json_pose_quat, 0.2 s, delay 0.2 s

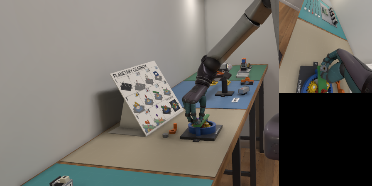R 451 -90 77, 0 0 -100, 32 95 0, 17, tips 15 29 124, 24 61 125, 6 61 125, -10 40 58, -21 40 53. Camera -91 1127 467, 54 -82 -20, -84 -53 -8
{"arm": {"position": [0.451, -0.090, 0.077], "rotation": [0.002, -0.163, -0.987, 0.001], "gripper": 0.017, "thumb": [0.015, 0.029, 0.124], "index": [0.024, 0.061, 0.125], "middle": [0.006, 0.061, 0.125], "ring": [-0.010, 0.040, 0.058], "little": [-0.021, 0.040, 0.053]}}

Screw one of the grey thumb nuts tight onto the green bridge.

{"arm": {"position": [0.451, -0.091, 0.076], "rotation": [0.001, -0.660, -0.751, -0.003], "gripper": 0.002, "thumb": [0.017, 0.041, 0.121], "index": [0.023, 0.057, 0.124], "middle": [0.006, 0.057, 0.124], "ring": [-0.011, 0.042, 0.056], "little": [-0.021, 0.041, 0.052]}}
